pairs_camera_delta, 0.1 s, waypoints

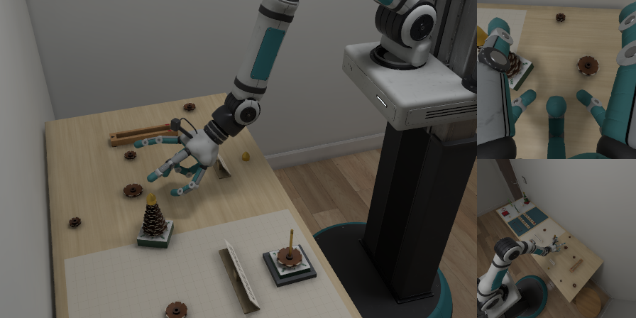R -172 48 1280, -72 68 14, 25 6 97, 89, tips 0 -96 145, 104 -33 136, 24 33 147, 12 -17 94, -39 -13 147. Base. Camera 891, 0 -80 -60

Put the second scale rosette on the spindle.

position x=-39 y=-11 z=+29 rotation rx=+0.0 ry=-1.5 rz=-0.8 grip=+1 thumb thumb_x=+0 thumb_y=+0 thumb_z=+0 index index_x=-1 index_y=+0 index_z=+0 middle middle_x=+0 middle_y=+0 middle_z=+0 ring ring_x=+0 ring_y=+0 ring_z=+0 little little_x=+0 little_y=+0 little_z=+0 | base forward=+0 left=-1 turn_left=+0.0
